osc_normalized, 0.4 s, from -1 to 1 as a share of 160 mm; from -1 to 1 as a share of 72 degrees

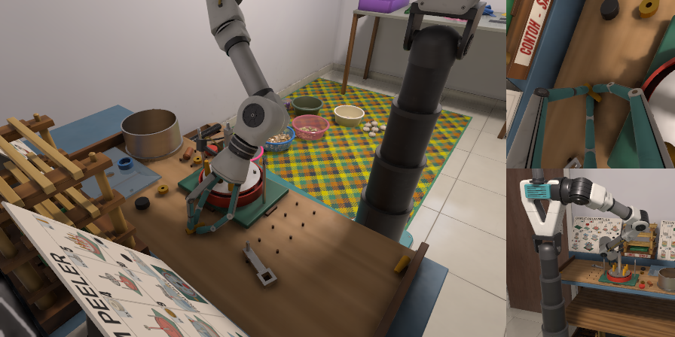R 579 -259 27, 54 -23 -81, -81 12 -57, 11, tips 0 -11 198, 11 5 198, -11 5 199. Base. Camera 866 172 567, -60 -53 -60, -65 76 -2

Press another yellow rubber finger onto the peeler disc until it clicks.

[0.000, 0.000, 0.062, 0.004, 0.001, -0.014, 1.00, 0.000, 0.000, 0.000, 0.000, 0.000, 0.000, 0.000, 0.000, 0.000, 0.000, 0.000, 0.000]
